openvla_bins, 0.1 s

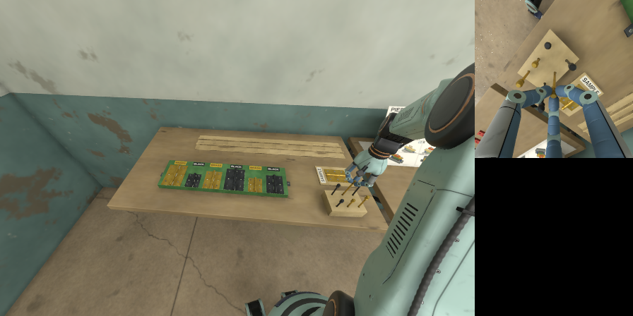R 460 90 665, 0 70 72, -16 -71 69, 7, tips 0 -12 146, 10 6 146, -10 6 146. Base. Head -12 46. Camera 1538, 0 -70 -72

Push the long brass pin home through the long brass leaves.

128 127 127 128 128 128 19 128 128 128 128 128 128 128 128 128 128 128 128 128 128
